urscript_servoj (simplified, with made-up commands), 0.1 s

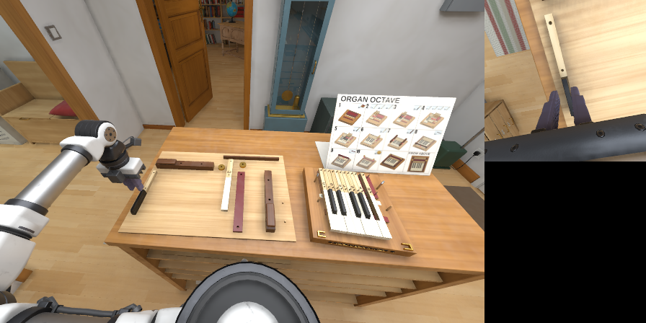R joints -98 93 86 99 87 93 -1, 585 392 970, 1 0 -100, 1 -100 0, 20. Torso joints 667. Base. Camera 251 6 1460, 70 5 -71, 7 -100 0
servoj([-1.7115, 1.6230, 1.4975, 1.7201, 1.5124, 1.6296, -0.0259])
rq_move(210)
set_torso([0.667])
set_base([0.000, 0.000, 0.0000])

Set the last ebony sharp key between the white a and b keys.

servoj([-1.7124, 1.6132, 1.5093, 1.7234, 1.5250, 1.6189, -0.0275])
